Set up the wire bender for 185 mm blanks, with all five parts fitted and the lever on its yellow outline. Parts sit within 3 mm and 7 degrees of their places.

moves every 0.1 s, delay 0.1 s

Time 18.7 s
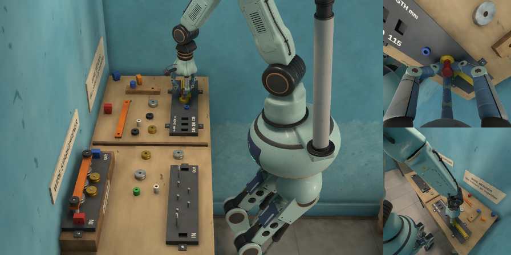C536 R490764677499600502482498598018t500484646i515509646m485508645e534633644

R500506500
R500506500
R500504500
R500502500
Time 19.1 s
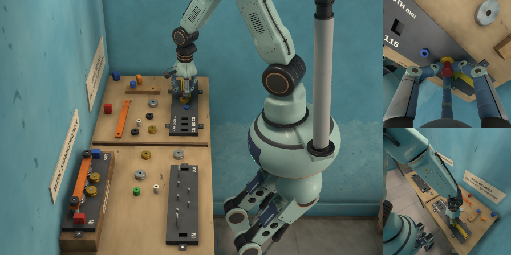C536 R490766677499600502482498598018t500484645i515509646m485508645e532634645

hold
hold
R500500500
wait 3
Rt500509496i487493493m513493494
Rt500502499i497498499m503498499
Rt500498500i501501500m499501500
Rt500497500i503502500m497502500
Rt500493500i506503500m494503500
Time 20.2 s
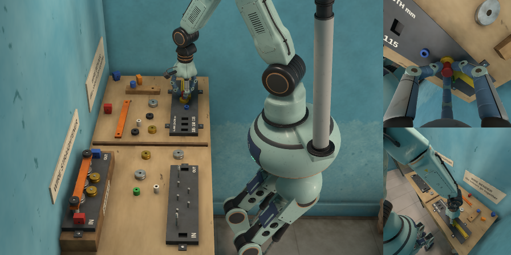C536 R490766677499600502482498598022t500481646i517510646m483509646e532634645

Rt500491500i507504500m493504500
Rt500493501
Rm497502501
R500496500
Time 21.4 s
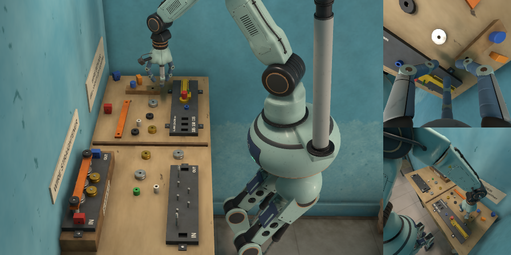C536 R461758691500600500483500598039t500473647i524514647m476513647e520643652

R443501525
R450503522
R464508516500500500500
R479510510
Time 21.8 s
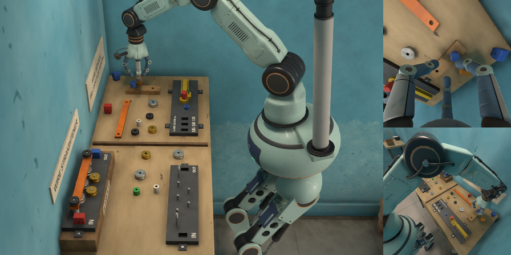C536 R440759700500600500483500598039t500473647i524513647m476513647e507658660

R491507504
hold
R500500500
hold
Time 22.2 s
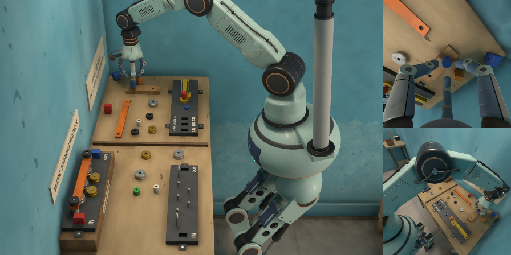C536 R438761701500600500483500598039t500473647i524513647m476513647e505661661

R500502500t500501500m501500500
R500509498
R499515497t500502499i497498499m503499499
R499516499500499500500t500501500i498499500m501499500
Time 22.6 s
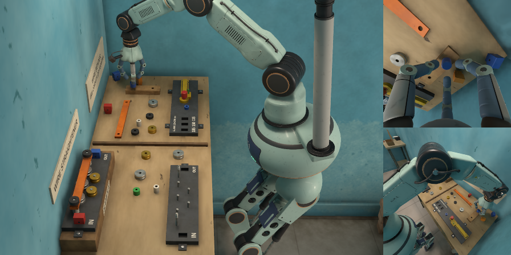C536 R438765701500600500483500598037t500474647i523513647m477513647e504662661

R500514500t500509500i492496500m507496500
R500508500t500503499i495497498m504497498
Rt500501500i498499500m501499500
Rt500505500i496497500m504498500
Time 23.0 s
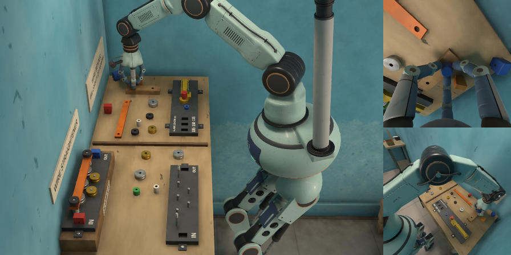C536 R438768701500600500482500598026t500478646i517510646m482510646e503664662

Rt500503501i497498501m502499501
Rt500505500i496498500m504498500
Rt500503499i496498498m504498498
Rt500509496i489494494m510494495
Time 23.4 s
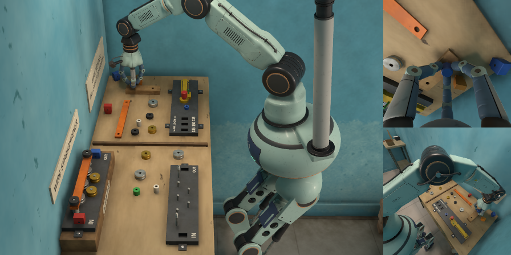C536 R438768701500600500482500598021t500482647i515509647m484509646e503664662

R500496500t500513493i484491490m516491490
R501483500t500512494i485491491m515491492
R506471497i485491491m516491491
R519465487t500513494i483490490m517490491
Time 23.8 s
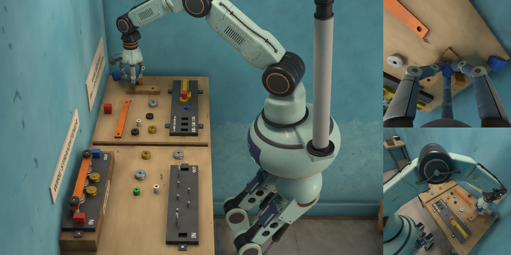C536 R439762700500600500482500598018t500483646i515508646m484509646e506660660

R534468477t500513493m518490490
R545478470
R551490467
R553497465
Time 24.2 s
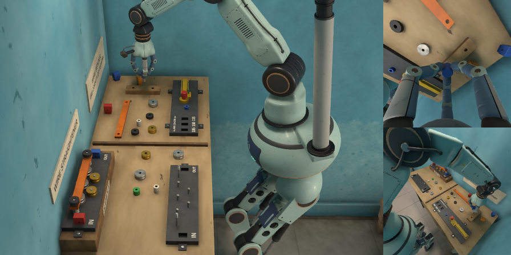C536 R457752688499600501482499598018t500483646i515508646m485509646e520643650

R552499465t500514493i481490489m518490489
R554500464i481489489
R553502465
R550507467
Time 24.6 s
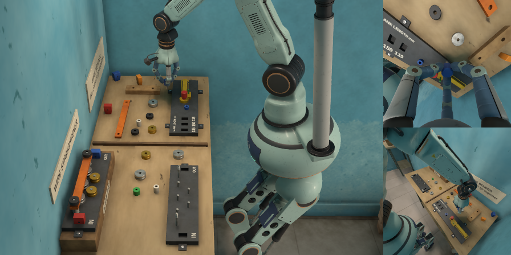C536 R479752673499600501482499598018t500483646i514508646m485509645e535631640

R544514471
R528520481
R514521491
R505513497
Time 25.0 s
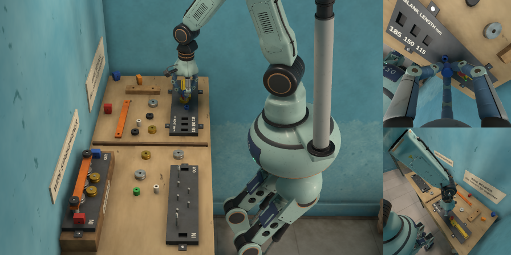C536 R493760664499600500481500598018t500483646i514508646m485509645e540629637

R501504499500501500500
R500500500
R500499500500500500500
R499500500
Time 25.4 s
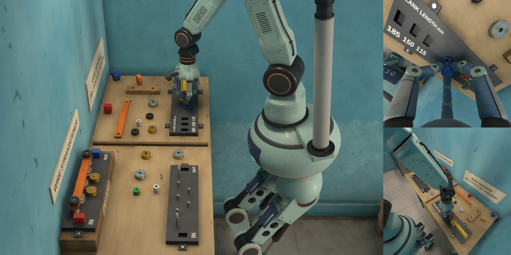C536 R493760664499600500482500598018t500483646i514508646m485509645e539629637

R499503500501500501500
R500505499502500501500
R500505499502500501500
R500505500
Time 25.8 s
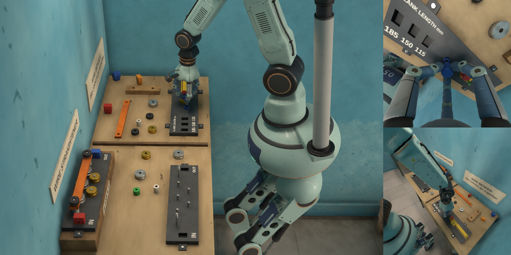C536 R493762664498600503482497598018t500483646i514508646m485509645e539630637

R500506500
R500506500
R500505500
R500505500
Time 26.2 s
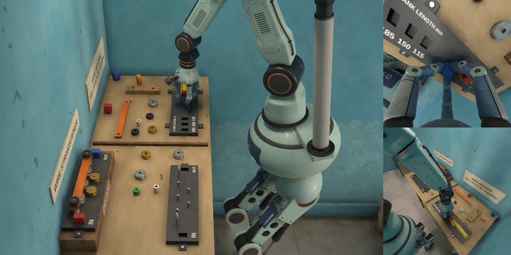C536 R493765664498600503482497598018t500483646i514508646m485509645e537631638

R500505500
R500504500
R500503500
R500501500
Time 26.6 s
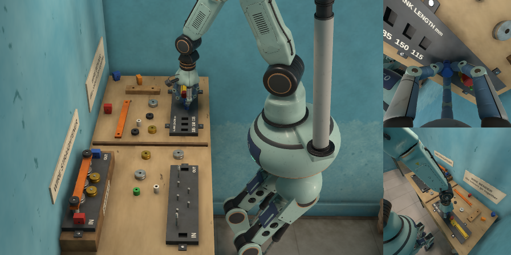C536 R493766664498600503482497598018t500483646i515508646m485509645e535631638

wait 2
Rt500509496i487493493m512493494
Rt500502499i497498499m503498499
Rt500498500i501501500m499501500
Rt500497500i503502500m497502500
Rt500494500i506504500m494503500
Rt500491500i508505500m493504500
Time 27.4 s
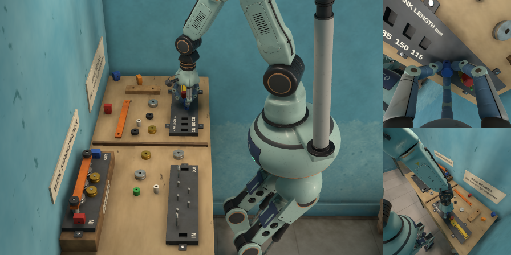C536 R493766664498600503482497598025t500480646i518510646m482510646e535631638

Rt500493501m495503501
Ri503502501
R500496500
R499483501
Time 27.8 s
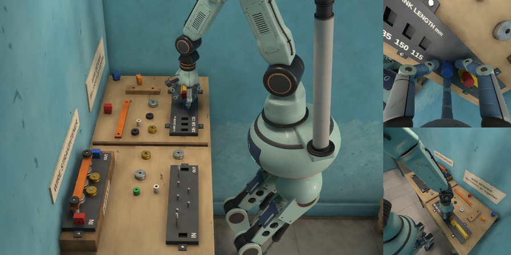C536 R493766664498600503482497598038t500473647i524514647m477513647e536631638

R494475506500499500500
R479481522500496500500
R463491537500493500500
R456498544499491499500
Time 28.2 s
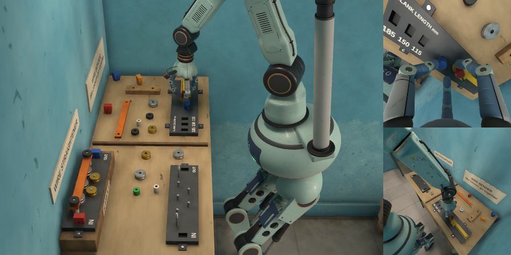C536 R487758670498600502478497598038t500473647i523513647m476513647e535632640

R456500545499491499500
R457500544500492500500
R456500545500492500500
R455500545500491500500
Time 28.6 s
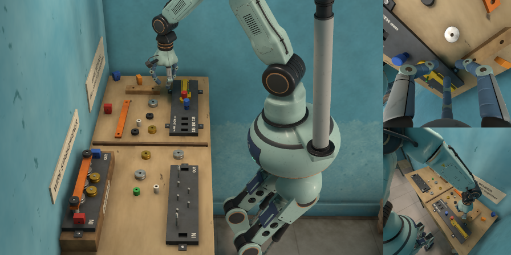C536 R467758690499600501466499594038t500473647i523513647m476513647e521642652

R456501544500491500500t500499500i501500500m499501500
R458503542500492500500
R462507538500493501500
R473513527501495501500
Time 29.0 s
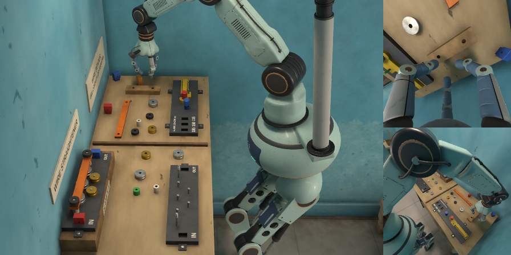C536 R449759709501600499454501589040t500472647i524513647m476514647e510658665

R485516514501497501500
R494510505
hold
hold
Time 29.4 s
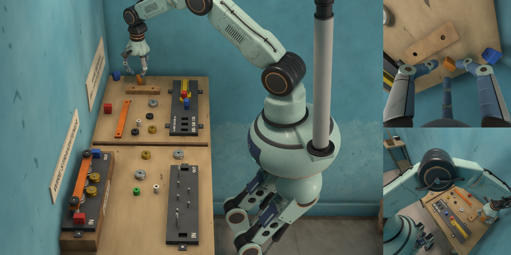C536 R443763714500600500451500587040t500472647i524514647m476514647e507664668

R500500500
R500502501500501500500t500501500i499500500m501499500
R500509502500506500500
R500516503500509500500i497499499
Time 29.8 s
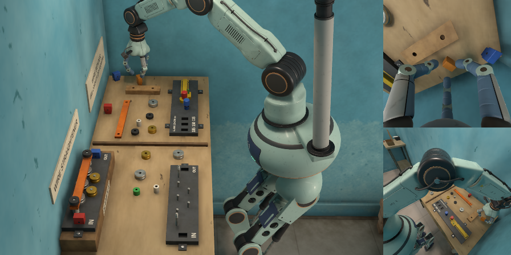C536 R443764715500600500452500588040t500472647i524514647m476514647e506664668

R500519503t500505498i493496497m506497498
R500516501t500507500i493496500m506496500
R500510500t500503499i497498499m503498499
Rt500509497i489493495m512493495
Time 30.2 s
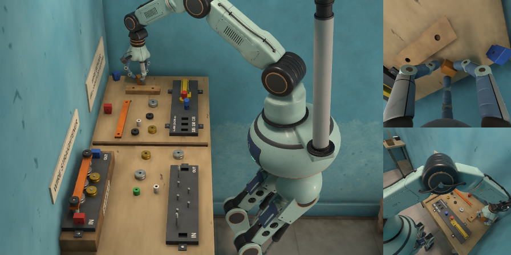C536 R443771715500600500458500591028t500478646i518510646m481511646e505668669

Rt500504500i497498500m504498500
Rt500502501m502499501
Rt500499501i498500500m502500500
Rt500509495i486493492m514493492
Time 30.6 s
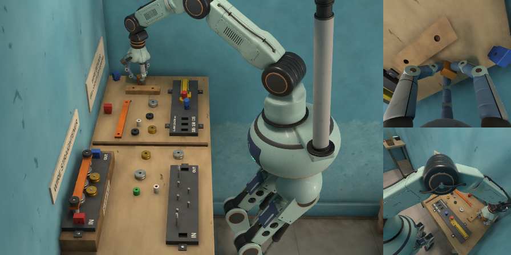C536 R443771715500600500458500591021t500481646i516508646m484509646e505668669

Rt500518490i476487484m524487484
R500496500t500518490i476487483m524487483
R501484499i476487483m524487483
R503472495500499500500i476488483
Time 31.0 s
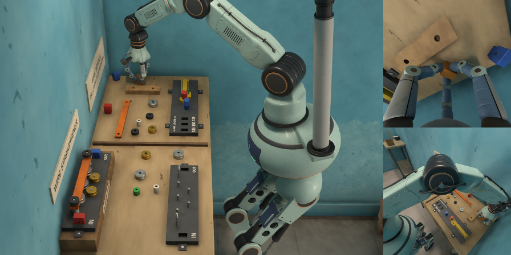C536 R443770715500600500458500591016t500484644i514506644m486507644e505666669

R510464483500494499500
R517464470500489499500
R524473458500484500500t500516491
R528486451500481500500
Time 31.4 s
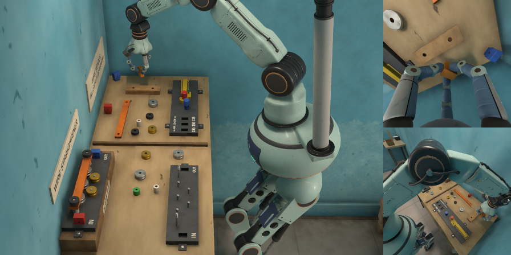C536 R449756706500600500448500586015t500484644i514506644m486507644e513652660

R530493448500480499500
R530498447500480499500
R530500448499481499500
R530500447499480499500
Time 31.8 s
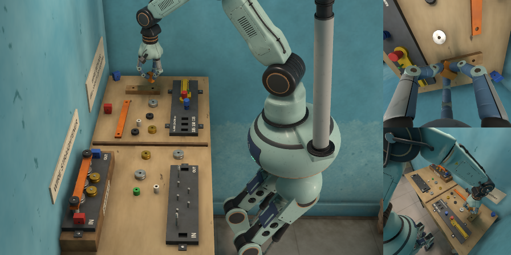C536 R461753684500600501425499566015t500484644i514506644m486507644e524639646

R530500447499480500500i475490483
R530500448500480500500
R530500448500480499500
R530500447499480499500m525489483
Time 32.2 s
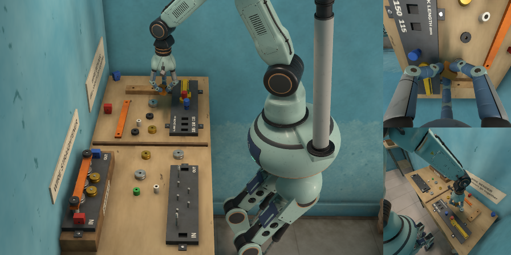C536 R474753661499600501409499541015t500484644i513506644m486507644e535631635

R530501448499480499500
R529505449499481499500
R527514453499482499500
R522522461499485500500
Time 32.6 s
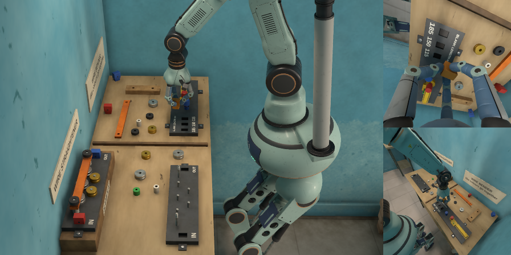C536 R487755639500600501401500513015t500484644i513506644m486507644e544627629

R513525476499491500500
R505523489
R501513497
R500504500
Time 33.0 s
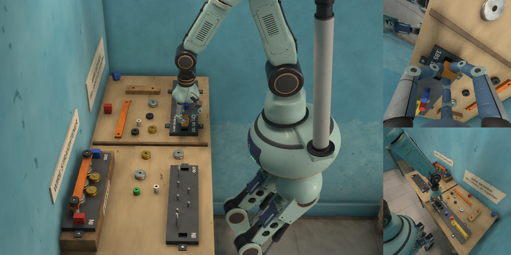C536 R492765630500600500400500502015t500484644i513506644m486507644e539629627

hold
hold
hold
R500502500499500501500t500515492i475490483m526490483
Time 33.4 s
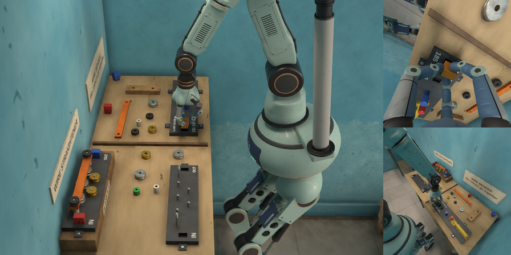C536 R492765630500600500400500502015t500484644i513506644m486507644e539629627

R501505501499500502500
R501506501
R501505500499501501500
R500505500
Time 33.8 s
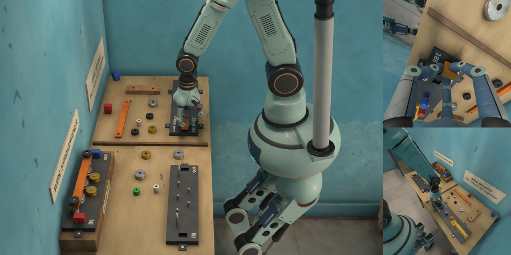C536 R492767630498600499400498502015t500485644i514506644m486507644e537630628

R500505500
R500506500
R500506500
R500505500
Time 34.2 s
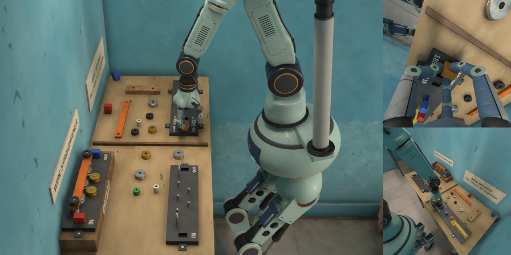C536 R492770630498600498400498503015t500485644i514506644m486507644e535631628

R500504500
R500503500i474491483
hold
hold
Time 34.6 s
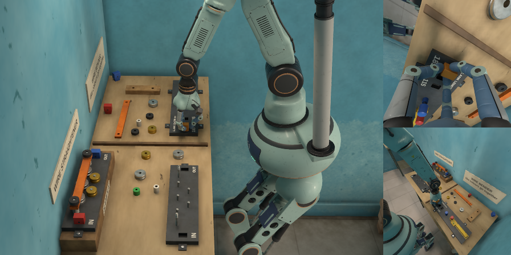C536 R492771630498600498400498503015t500485643i513507644m486507644e534632628

Rt500513494i477490485m524490485
Rt500506497i488496494m512496494
Rt500499500i500500501m499500500
Rt500498500i502501500m498501500
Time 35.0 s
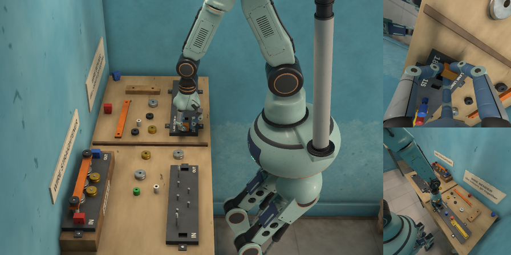C536 R492771630498600498400498503016t500484644i514507644m485508644e534631628

Rt500496500i503502500m497502500
Rt500490501i508506500m493505501
Rt500490502i510508501m491507502
Rt500492502i508506502m493505502
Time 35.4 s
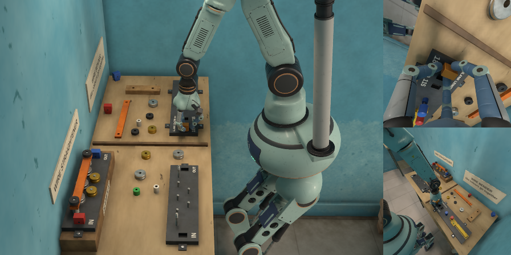C536 R492771630498600498400498503029t500477644i519510645m480511645e534632628

hold
R500490500t500498501
R500476499
R495467488500502500500
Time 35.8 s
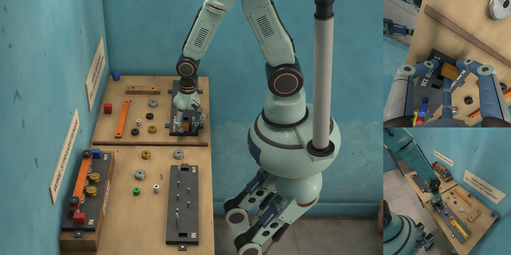C536 R492768630498600498400498503042t500472646i525515646m475514646e539629628

R488464473500506499500i499499500
R480472459500510499500
R475483449500512499500t500501500m501500500
R473494444500513499500t500503499i497498499m504498499
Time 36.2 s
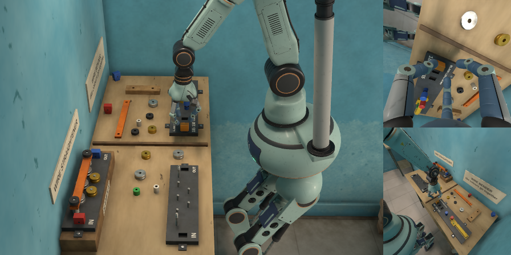C536 R484754614498600499401498516041t500471647i525514646m475514646e543628624

R472499443499514499500t500501500i499500500m501499500
R472500442499514500500
R473501443499513500500t500500501i500500501
R474501443499513499500t500502499i497498499m503498499
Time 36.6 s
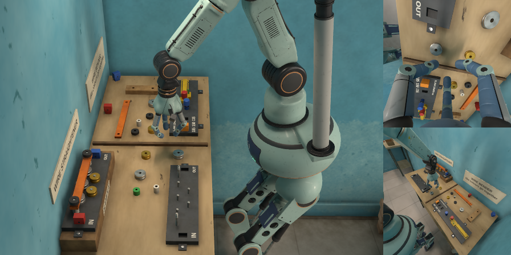C536 R472754590499600500407499536039t500472647i523514646m477513646e532633615

R473501444499513499500t500501500i499499500m501500500
R473503445499513500500
R473506444500513500500t500500501
R475514447500513500500
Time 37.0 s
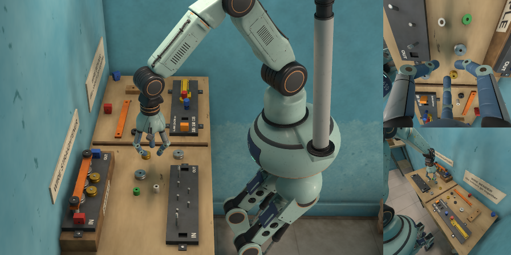C536 R462754569500600501414500551036t500473646i522513646m478513646e521643603

R477524452499512500500
R484528468499508500500
R492529484
R497519495499501501500
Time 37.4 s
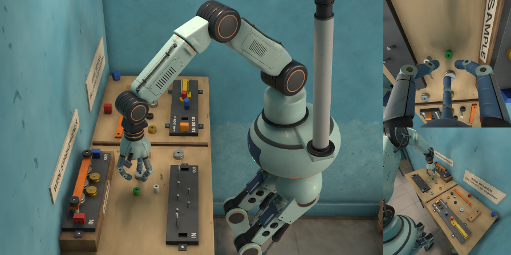C536 R453765551501600501423500564036t500474647i522513646m478513646e513656592

R500509500
hold
hold
R499508500t500501499i499500500m500499500
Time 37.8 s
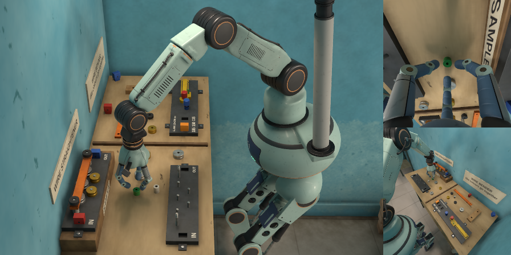C536 R453768551500600500423500564036t500474647i522513646m478513646e512657592

R499516499t500502499
R499517499t500505498i495497498m504497498
R500514500t500504500i497498500m503498500
R500509501t500504500m503499500
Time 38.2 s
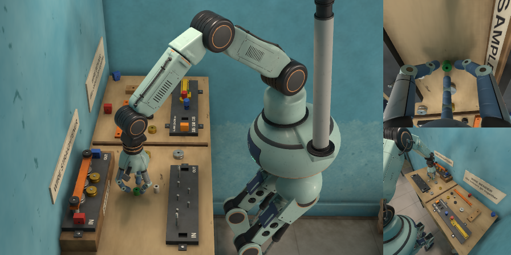C536 R453773551500600500423500564031t500477646i520512646m479512645e510660591

R500503500t500507497i491495496m510495496
Rt500503501i497498501m502499501
Rt500502501i498499501m502499501
R500500500t500500501i498499500m501499500
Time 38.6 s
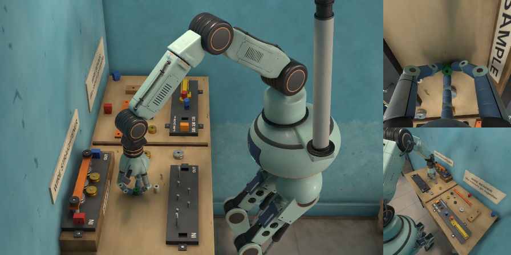C536 R453775551500600500423500564021t500482646i516509645m484509645e510660591

Rt500513494i484491491m516490491
Rt500521488i474485482m526485482
R500498500t500521488i474485482m526485482
R500486500t500520489i475486483m525486484
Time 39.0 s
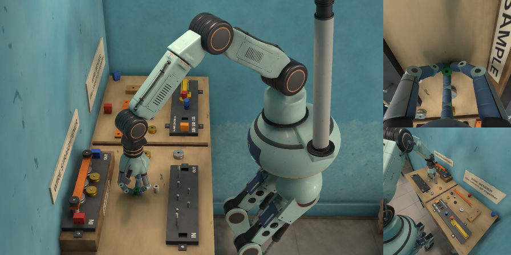C536 R453775551500600500423500564015t500484645i513507645m486508644e510660591

R501473503m524486484
R504461514
R508458528t500519490i476487484
R512464542
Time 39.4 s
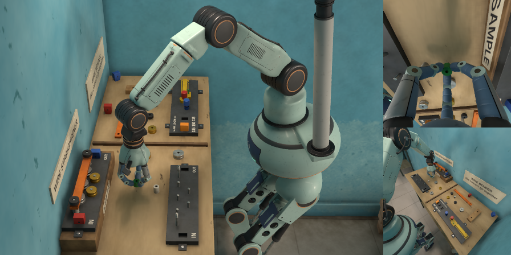C536 R454762555500600500423500564015t500484645i513507645m487508645e516650597

R515478552500500500500m523486485
R517487558
R517494559t500518490i477488485m522487485
R517498559
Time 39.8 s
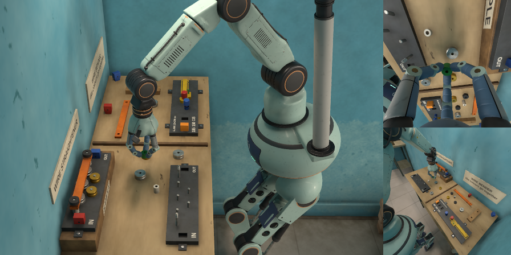C536 R462753580499600499423500564015t500484645i513507645m487508645e525638610

R517500560m522487485
R517500559t500517491i478488486
R517500559
R518500560
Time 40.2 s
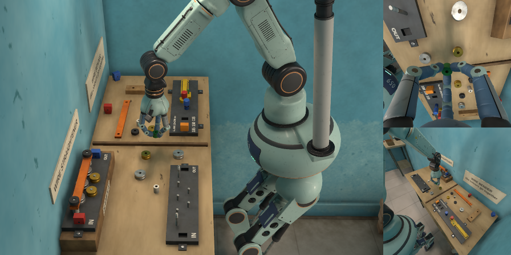C536 R469753603500600499423500564015t500484645i513507645m487508645e533632621

R517500560
R517500560
R517500559
R517500560
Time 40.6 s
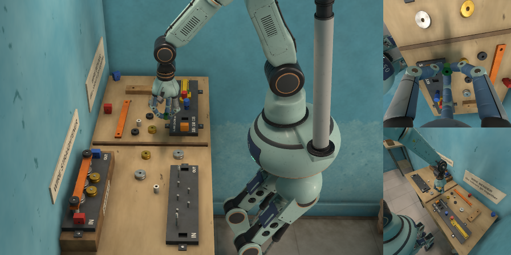C536 R477753628500600499423500564015t500484645i513507645m487508645e539629628

R517501561
R517500561
R517500560
R517500561
